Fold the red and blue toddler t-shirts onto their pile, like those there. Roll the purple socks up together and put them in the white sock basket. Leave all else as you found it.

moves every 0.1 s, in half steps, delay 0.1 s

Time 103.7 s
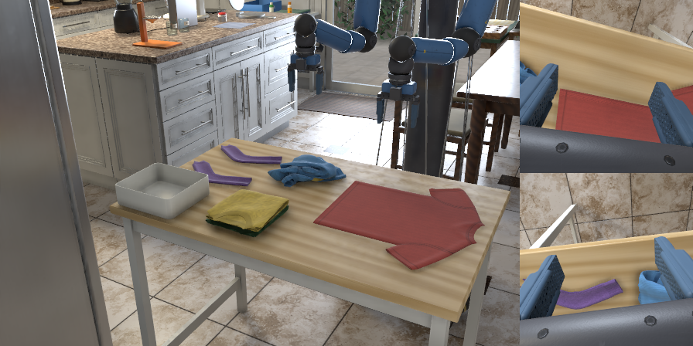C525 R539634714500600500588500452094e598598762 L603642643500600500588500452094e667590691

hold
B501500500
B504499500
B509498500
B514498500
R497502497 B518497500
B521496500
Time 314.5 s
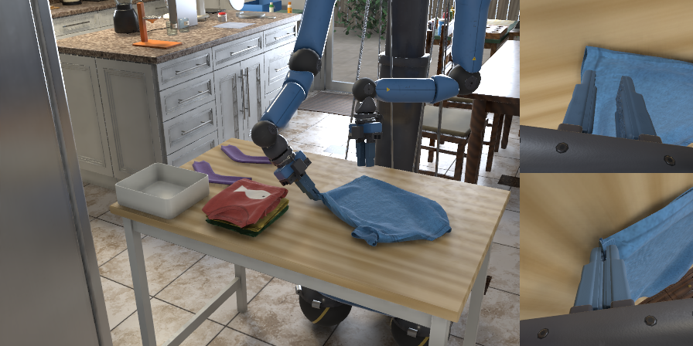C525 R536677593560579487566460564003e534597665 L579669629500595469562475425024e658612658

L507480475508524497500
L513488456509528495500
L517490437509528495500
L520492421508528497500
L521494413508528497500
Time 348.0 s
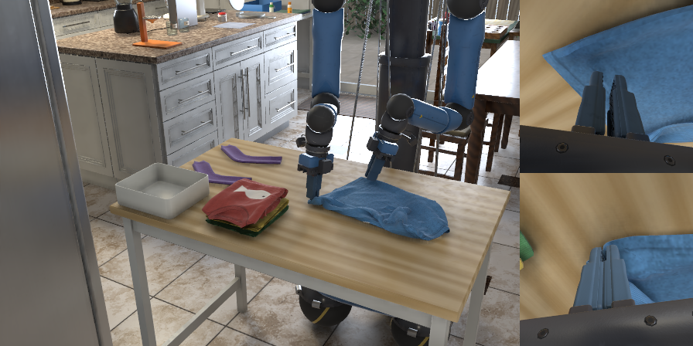C525 R534677595488599491579515560004e553637677 L580673614469595500514504401004e657642662

R508492506490500513500 L523486464497476501508
R508492506492500514500 L523488462499476502508
R508492508490500513500 L523488462497476501500
R508492508489500515500 L523490462497476501504
R509492509488500517500 L524490460497476501500
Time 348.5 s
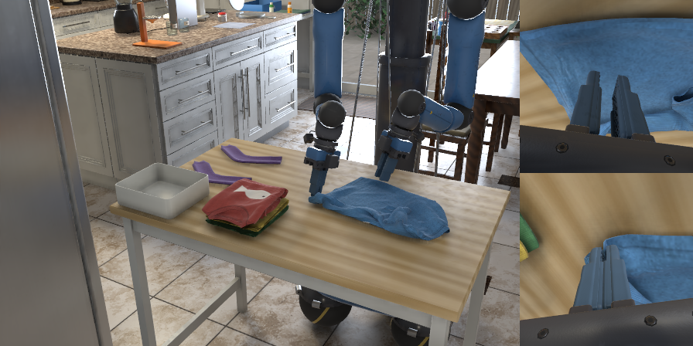C525 R536675596477596482576529558004e555639683 L586670604468594491534503406020e657642663

R509494509486500518500 L523492458498476499504
R511496509486500518500 L524494456498476499500
R511498509487500518500 L525496454497476501505
R511500509485500519500 L527498449497472501500
R512504512484500521500 L531502446496468500505
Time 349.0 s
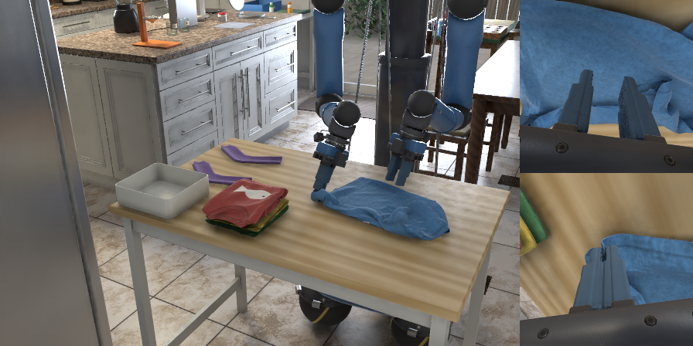C525 R539674599460586469569550552004e558641695 L593668591471594482557502418029e655642661

R514504513483500523500 L530502448495466502500
R515506511481500522500 L526502450497468503500
R513510510484500521500 L521504459497476501500
R510512511487500518500 L516508468498482499500
R509514510486500516500 L512508477498484499500
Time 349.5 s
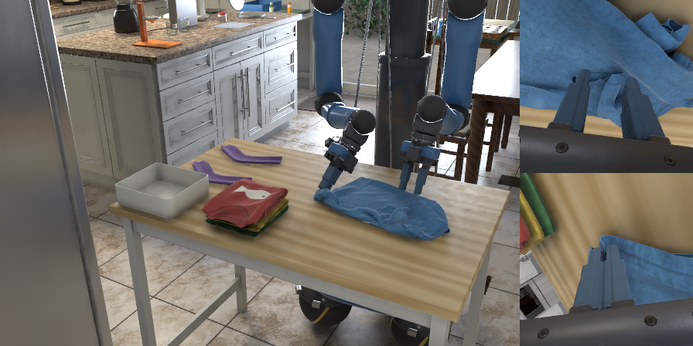C525 R542676602445572458557569544004e559642703 L600669579475593473575501434034e653643659

R508514508487498514500 L509508484497486501503
R505508504493498510500 L504504491
R502504501498500504500
hold
hold
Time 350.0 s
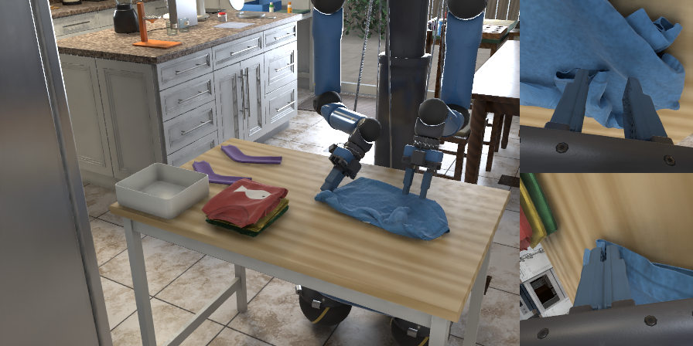C525 R544678603439564453551577539004e558643707 L601670576477593470580500440037e653643659

hold
hold
hold
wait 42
L496508494500500500497
R500498500500500500510 L492516488
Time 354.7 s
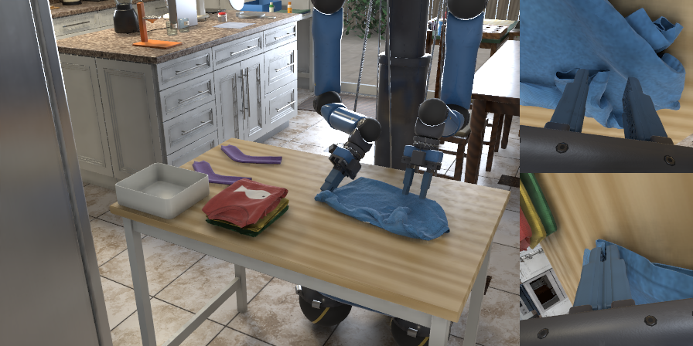C525 R544678603439564453551577539004e558643707 L601671576477593470580500440037e653643659

R496494498 L491516490
R495492496500500500524 L494512493
R494490495 L496512494500500500495
R495490498 L496512494500500500496
R496498498 L494516495
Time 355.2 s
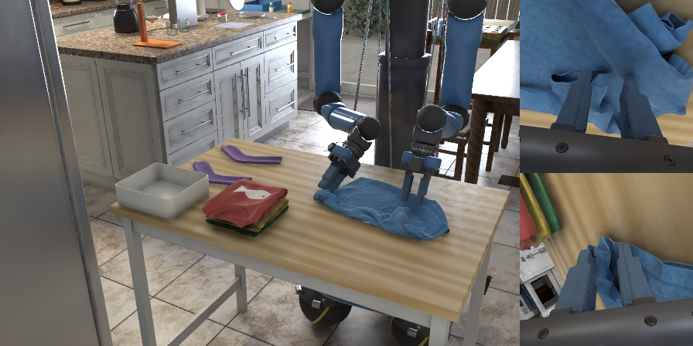C525 R543676602439564453551577539028e558642707 L599674573477593470580500440031e652643657

R500500500 L494516493
R512498508 L496514494
R523496517 L497510497
R528496521 L497506497
R526492520 L499506497
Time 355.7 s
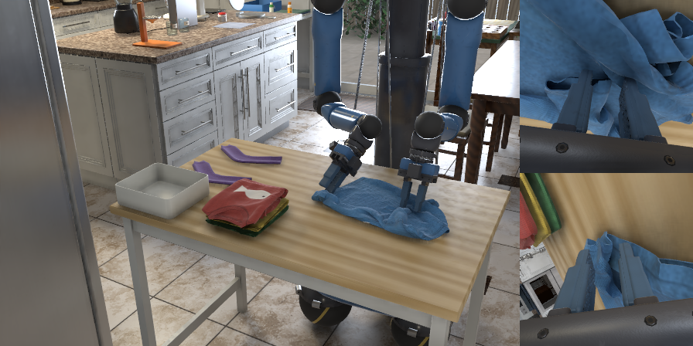C525 R545676604439564453551577539028e558643708 L598678572477593470580500440030e651643656

R519478515
R513462510 L500504500
R511454509
R509456509 L500502500
R505474504
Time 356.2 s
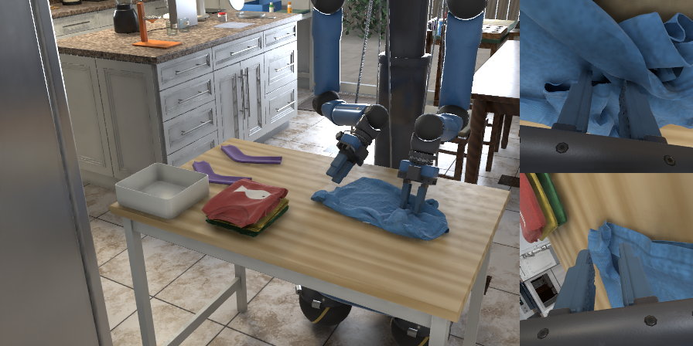C525 R550668608439564453551577539028e557643709 L598680572477593470580500440030e651643656

hold
R500500500
hold
R500498500501500498506 L500500500500500500497
R495498496507500490500
R490498489515500481512 L500500500500500500495
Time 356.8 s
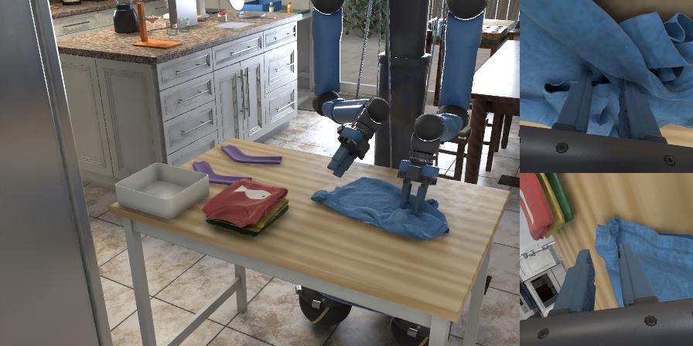C525 R550665608441567455553574541028e558643708 L598680572477593470580500440027e651643656

R488498488519500478500
R488498488520500476509 L500502500500500500497
R488498488518500475500
R488500488518502475508 L500500500500500500497
R486504487520502476500
